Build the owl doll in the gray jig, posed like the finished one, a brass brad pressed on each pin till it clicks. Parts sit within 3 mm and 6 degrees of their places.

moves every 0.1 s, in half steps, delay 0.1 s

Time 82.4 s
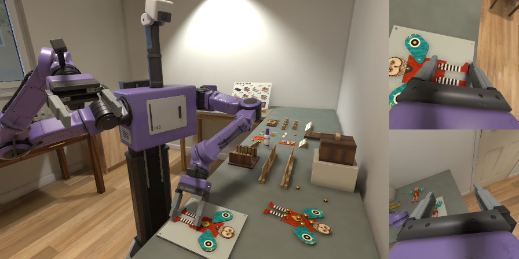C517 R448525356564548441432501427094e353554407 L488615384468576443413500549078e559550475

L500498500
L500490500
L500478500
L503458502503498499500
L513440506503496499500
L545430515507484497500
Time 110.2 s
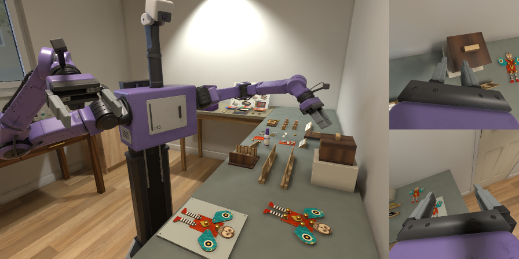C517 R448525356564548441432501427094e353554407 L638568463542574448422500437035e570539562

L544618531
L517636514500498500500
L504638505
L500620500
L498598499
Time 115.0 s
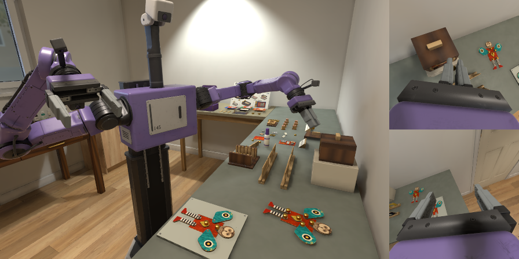C517 R448525356564548441432501427094e353554407 L614563447530574440410501457012e572537559

L382524425500526500500e517496459
L382528428500526500500e517492456
L384532429500526500500e518492447
L386534430499526502500e516486446
L386538430499526502500e517490434
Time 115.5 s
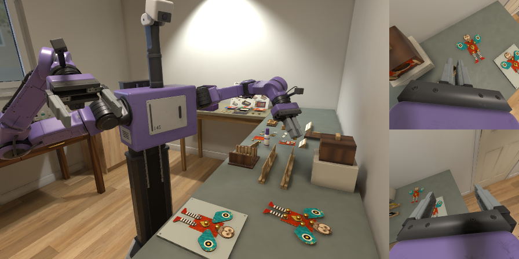C517 R448525356564548441432501427094e353554407 L589568432518574436403501474012e575535551

L386540430499526502500
L386542430500524500500
L387544431500524500500
L387546431500524500500
L389548432498524499500
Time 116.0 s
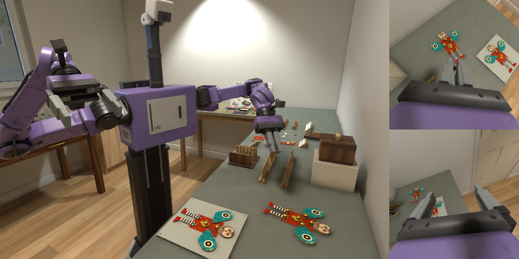C517 R448525356564548441432501427094e353554407 L565577416505575434400500492012e578532535

L389552432499524502500
L391552433497524501500
L392554434499524502500
L391556436500524500500e484528401
L394558435500524500500e476530398
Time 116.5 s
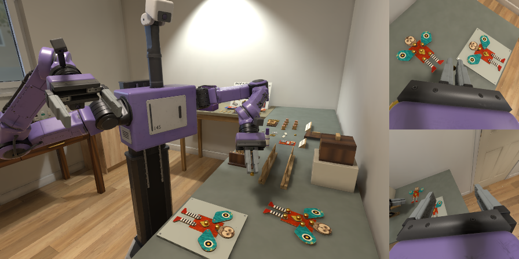C517 R448525356564548441432501427094e353554407 L542587402493574433400500510012e578533515

L394562435498524499500e471534402
L399564436498522499500e462534401
L402568441498522499500e459540409
L419562449500518500500
L437554461500514500500
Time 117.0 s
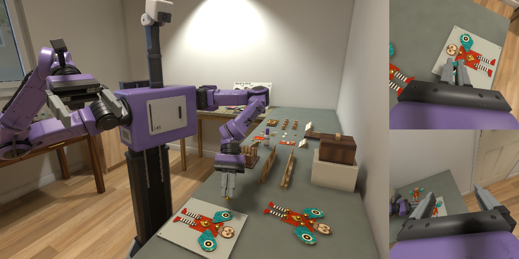C517 R448525356564548441432501427094e353554407 L519601388482575436404500527012e572540493

L462542475500508500500
L480532487
L493518493
L498508499
hold
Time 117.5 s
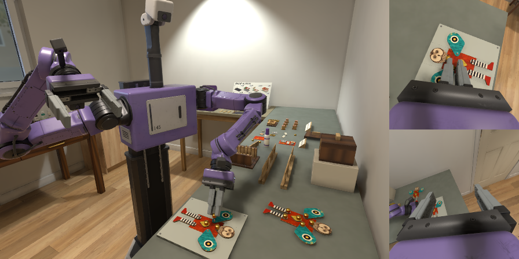C517 R448525356564548441432501427094e353554407 L510610383478575437406500533012e567546485

hold
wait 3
L503500499
hold
hold
hold
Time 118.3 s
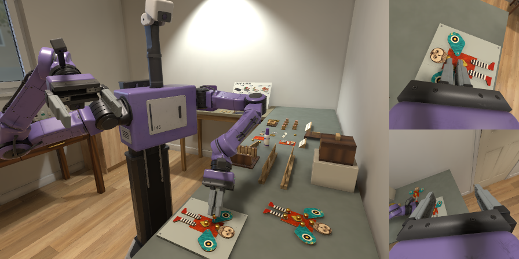C517 R448525356564548441432501427094e353554407 L510610383478575437406500533012e567546485

L500502500
L500504500
L500506500
L500506500
L500508500
L500508500
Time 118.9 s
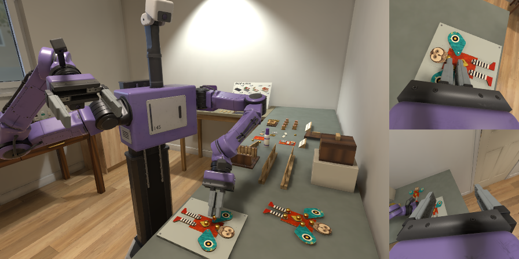C517 R448525356564548441432501427094e353554407 L510611382478575437406500533012e567546485

L499508502
L499508502
hold
L500506500
hold
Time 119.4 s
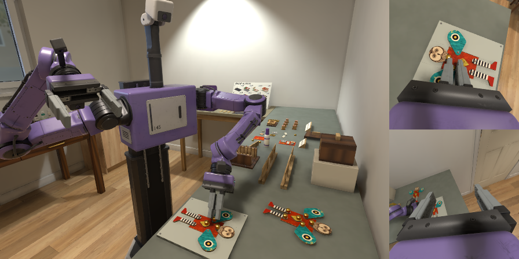C517 R448525356564548441432501427094e353554407 L510612383478575437406500533012e566547484

hold
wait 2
L500500500500500500510
L500500500500500500507
hold
hold
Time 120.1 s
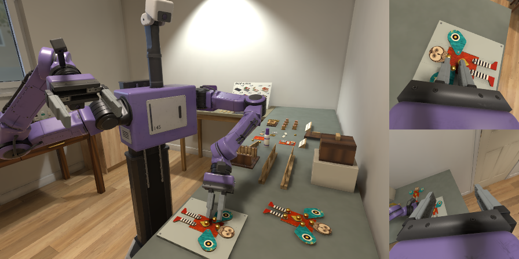C517 R448525356564548441432501427094e353554407 L510613382478575437406500533019e566547484

L500498500
L500492500
L500484500
L500480500
L502482501
hold
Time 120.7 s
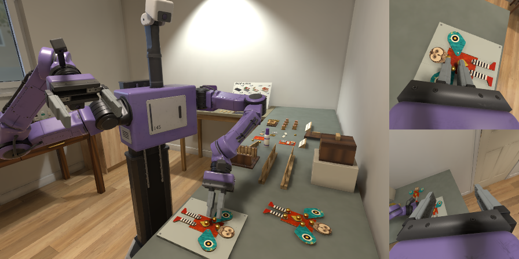C517 R448525356564548441432501427094e353554407 L510611382478574437406500533019e567546485

hold
hold
L500500500499500502481
hold
hold
